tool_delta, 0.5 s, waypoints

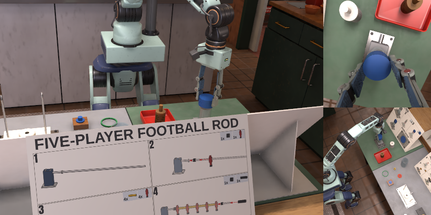R 197 555 1062, 0 100 -1, -74 1 67, 53. Camera 686, 4 50 87, 100 -7 0

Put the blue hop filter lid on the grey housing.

R500500502500500625489
